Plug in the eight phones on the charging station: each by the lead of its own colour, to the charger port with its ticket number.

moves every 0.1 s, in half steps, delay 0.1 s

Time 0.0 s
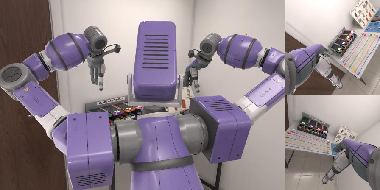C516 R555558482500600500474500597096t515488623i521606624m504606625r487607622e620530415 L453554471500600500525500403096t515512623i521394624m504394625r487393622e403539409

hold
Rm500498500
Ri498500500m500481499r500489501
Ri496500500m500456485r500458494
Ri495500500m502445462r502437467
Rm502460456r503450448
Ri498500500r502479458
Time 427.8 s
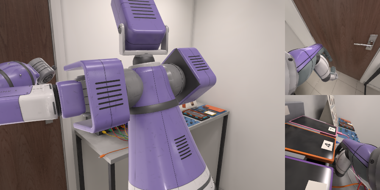C516 R483635568484596522585501553002t515535605i518559608m507545563r490543556e535586509 L390576446503594534600500491012t518472606i518434608m506456574r490460566e392544356

R505500498498492499500t501497501i500502499
Rt500495501i499505499m500500502r500499502
Rt501495500i499505500m500499506r500499505
Rt501498500m500498507r500499505
R500496500m500499507r500499505e502492505
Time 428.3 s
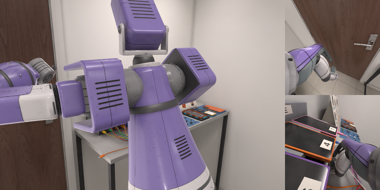C516 R483635567484596521583502556009t517529606i518564607m507543569r490542560e537586509 L390577446503594534600500491012t518472606i518434608m506456574r490460566e392544356

R504478495m500500505r500499505
R509458486500496500500t501500500m500500504r500499504
R508450471500482500500r500499503
R506448460500470500500
R501454454498464499500
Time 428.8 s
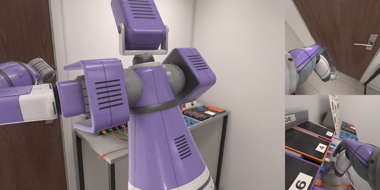C516 R484624561481596520576501565009t518529606i518564607m507543574r490540566e545583511 L390577446503594534600500491012t518472606i518434608m506456574r490460566e392544356

R496462450498464499500
R490472444500464500500
R485482440501464498500e530488500
R480492436499464497500
R475498430498464499500
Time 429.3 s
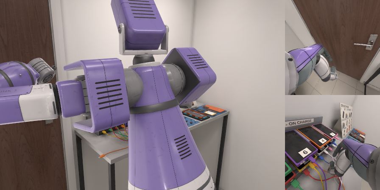C516 R481617546477596512550501587009t518529606i518564607m507543574r490540566e554580511 L390576446503594534600500491012t518472606i518434608m506456574r490460566e392543355

R474506428498464499500
R472506427500462500500
R470508426500462500500
R470508426498464499500e499506497
R472508427498466499500e496506499
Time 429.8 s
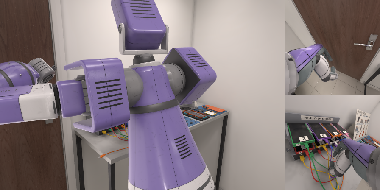C516 R473619525475597504517501599009t518529606i518564607m507543574r490540566e555582509 L390576446503594534600500491012t518472606i518434608m506456574r490460566e392543356

R470508426498464499500e492508497
R470508426500462500500
R470506426500464500500
R471508424498464499500
R470508426498464499500
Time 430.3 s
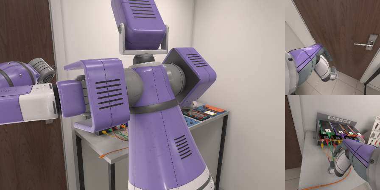C516 R465621505476597495483501599009t518529606i518564607m507543574r490540566e552586508 L390576446503594534600500491012t518472606i518434608m506456574r490460566e392543356

R470512428500462500500
R471520431500464500500e482510496
R472534440500464500500e487510495
R475550451498466499500e494514492
R478566465498470499500e502516488
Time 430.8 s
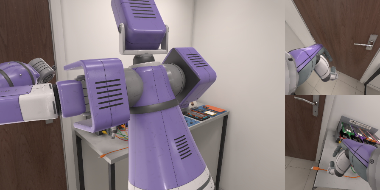C516 R457631486480597486449502586009t518529606i518564607m507543574r490540566e547590505 L390577446503594534600500491012t518472606i518434608m506456574r490460566e392544356

R481572481499474502500e506512489
R487562487499480502500
R494544494500488500500
R496524499500494500500
hold
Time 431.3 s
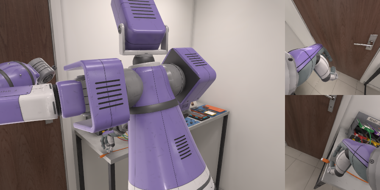C516 R454643484482597484437501578009t518529606i518564607m507543574r490540566e548592503 L390576446503594534600500491012t518472606i518434608m506456574r490460566e392544356

hold
hold
R494506494505500493500t500501500i500499500
R487514489511502487500t501505499i501496499m500501499r500500499
R484518486514502484500t500502500i500498500m499501500r500500501
R485520488512500485500t500505498i501495498m500500498r500500498
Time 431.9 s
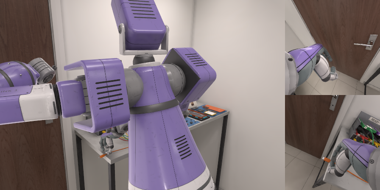C516 R452646482489599490438501579005t518532606i518562607m506544573r490540565e541595501 L390577446503594534600500491012t518472606i518434608m506456574r490460566e392544356

R492520493508500490500t499498501i499501501m500500501r500500501
R499520497
R500514500
Ri500501500
hold
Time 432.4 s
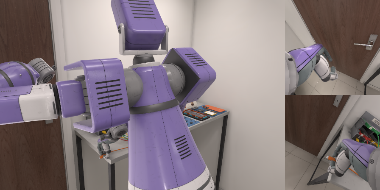C516 R451650481494600493438502579007t517531607i518562608m507544574r490540566e538597499 L390576446503594534600500491012t518472606i518434608m506456574r490460566e392544356

hold
hold
hold
hold
R500504500500504500500
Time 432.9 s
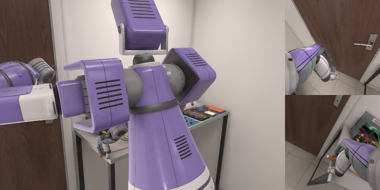C516 R451650481494600493438502579008t517531607i518563608m507544574r490540566e538597499 L390576446503594534600500491012t518472606i518434608m506456574r490460566e392544356

R498506499500506500500
hold
hold
hold
R501500498t500505500i500496501
hold
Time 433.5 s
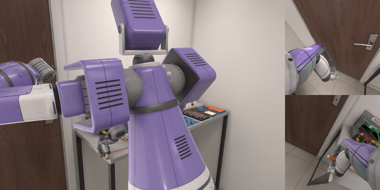C516 R451650481494600493440501580006t517532607i518562608m507544574r490540566e537598498 L390576446503594534600500491012t518472606i518434608m506456574r490460566e392544356

Ri500495500
Rt500499500
Rt501500498i501496497m500500499r500500499
Rt501504497i501494496m500500497r500500497
Rt501506496
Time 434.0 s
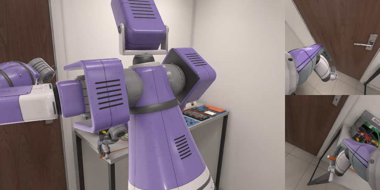C516 R451650481494600493440502580002t518534606i518558607m507544573r490540565e537598498 L390576446503594534600500491012t518472606i518434608m506456574r490460566e392544356

Rt500503499i500498499m500500497r500500497
Rt500503499i500497499m500500497r500500497
Rm500500497r500500497
Ri501496499m500500497r500500497
hold
